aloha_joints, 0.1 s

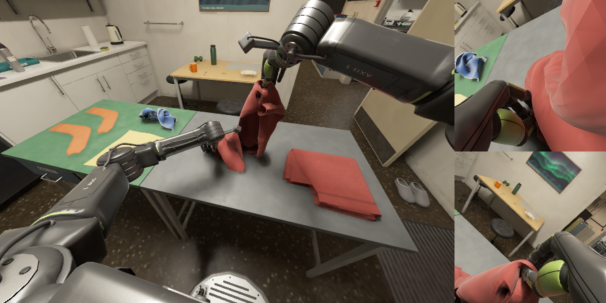R joints 111 15 -87 79 -117 67 -124, 618 34 1151, 33 9 -94, 91 25 34, 0, tips 18 47 121, 19 61 126, 4 57 125, -13 51 121, -28 53 109. L joints 66 34 -73 83 33 -86 84, 608 230 814, 2 0 -100, -81 -59 -1, 0, tips 17 -50 119, 30 -56 124, 4 -55 123, -12 -54 122, -28 -56 110. Torso joints 360. Base. Head 15 44. Camera 103 22 1332, 70 19 -69, 26 -97 0
[1.153, 0.585, -1.267, 1.448, 0.569, -1.494, 1.463, 0.00, 0.017, -0.050, 0.119, 0.030, -0.056, 0.124, 0.004, -0.055, 0.123, -0.012, -0.054, 0.122, -0.028, -0.056, 0.110, 1.940, 0.254, -1.511, 1.371, -2.038, 1.162, -2.162, 0.00, 0.018, 0.047, 0.121, 0.019, 0.061, 0.126, 0.004, 0.057, 0.125, -0.013, 0.051, 0.121, -0.028, 0.053, 0.109, 0.360, 0.000, 0.000, 0.000, 0.262, 0.763]

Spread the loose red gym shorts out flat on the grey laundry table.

[1.150, 0.583, -1.270, 1.443, 0.572, -1.492, 1.460, 0.00, 0.021, -0.074, 0.104, 0.020, -0.038, 0.116, 0.005, -0.047, 0.120, -0.012, -0.052, 0.122, -0.028, -0.054, 0.110, 1.940, 0.253, -1.510, 1.370, -2.037, 1.162, -2.162, 0.00, 0.021, 0.076, 0.103, 0.020, 0.034, 0.114, 0.004, 0.046, 0.120, -0.013, 0.051, 0.121, -0.028, 0.053, 0.109, 0.359, 0.000, 0.000, 0.000, 0.262, 0.763]
